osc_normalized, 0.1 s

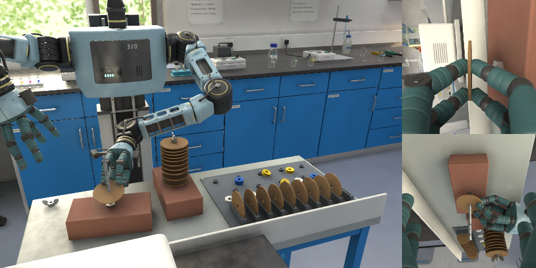R 522 -232 224, 7 37 -93, -99 17 0, 112, tips 19 -66 131, 19 66 131, -19 66 131, -19 -66 131. L 517 -86 99, 92 -33 -22, -20 8 -98, 0, tips 19 7 131, 19 -6 131, -19 -5 131, -19 8 130. Base. Camera 1255 -88 534, -87 28 -39, 31 95 0

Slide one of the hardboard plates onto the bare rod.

[0.000, 0.000, 0.000, 0.000, 0.000, 0.000, -1.00, 0.000, 0.000, 0.000, 0.000, 0.000, 0.000, 0.000, 0.000, 0.000, 0.000, 0.000, 0.000, 0.000, 0.000, 0.000, 0.000, 0.000, 0.000, 1.00, 0.000, 0.000, 0.000, 0.000, 0.000, 0.000, 0.000, 0.000, 0.000, 0.000, 0.000, 0.000, 0.000, 0.000, 0.000]
